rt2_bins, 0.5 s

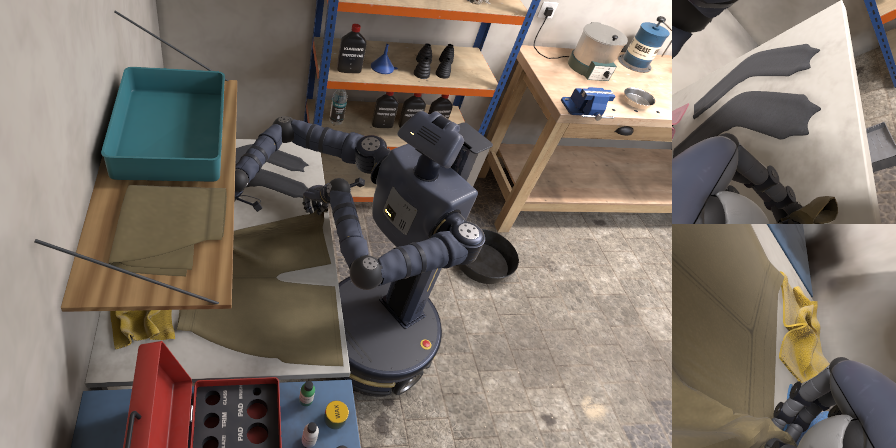R 651 -328 844, 38 -23 -90, 75 64 15, 1, tips 16 41 123, 22 57 125, 4 57 125, -13 53 122, -28 54 109. L 264 -229 874, 0 0 -100, 4 100 0, 0, tips 14 -37 124, 21 -51 126, 8 -51 125, -13 -47 122, -28 -49 109. Base. Camera 1112 750 2204, -47 -49 -73, -80 58 13

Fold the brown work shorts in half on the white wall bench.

0 129 131 130 125 119 129 255 128 129 128 128 128 128 128 128 128 128 128 128 128 127 128 131 133 132 128 128 124 254 128 128 128 128 128 128 128 128 128 128 128 128 128 128 128 128 128 128
